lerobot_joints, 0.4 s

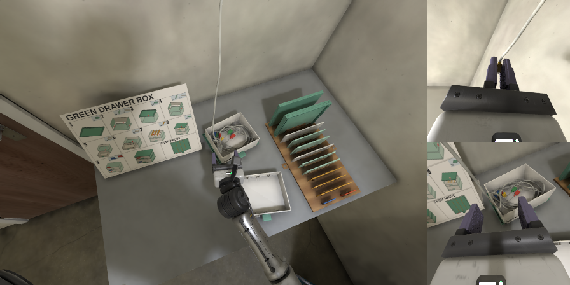R joints 6 9 -50 105 -32 -41 -135, 454 50 146, 87 38 -32, 40 -92 0, 68. L joints 143 25 -84 70 100 -65 -133, 522 75 974, 81 -48 -34, 38 87 -32, 10. Torso joints 576. Base. Head 17 66. Camera 217 18 802, 39 12 -91, 30 -95 0
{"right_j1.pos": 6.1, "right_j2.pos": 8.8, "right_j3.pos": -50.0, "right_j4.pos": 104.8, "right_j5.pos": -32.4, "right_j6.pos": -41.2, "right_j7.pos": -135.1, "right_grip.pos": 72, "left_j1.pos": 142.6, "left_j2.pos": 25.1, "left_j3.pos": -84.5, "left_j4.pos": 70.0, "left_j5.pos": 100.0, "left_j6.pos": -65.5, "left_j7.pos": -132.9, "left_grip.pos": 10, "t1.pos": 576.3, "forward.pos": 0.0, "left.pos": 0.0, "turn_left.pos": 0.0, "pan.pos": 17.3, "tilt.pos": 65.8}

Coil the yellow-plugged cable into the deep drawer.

{"right_j1.pos": 13.5, "right_j2.pos": 7.3, "right_j3.pos": -50.5, "right_j4.pos": 112.0, "right_j5.pos": -22.9, "right_j6.pos": -53.3, "right_j7.pos": -142.2, "right_grip.pos": 54, "left_j1.pos": 142.5, "left_j2.pos": 25.2, "left_j3.pos": -84.5, "left_j4.pos": 70.1, "left_j5.pos": 100.0, "left_j6.pos": -65.5, "left_j7.pos": -132.8, "left_grip.pos": 0, "t1.pos": 576.7, "forward.pos": 0.1, "left.pos": 0.0, "turn_left.pos": 0.0, "pan.pos": 17.3, "tilt.pos": 65.8}
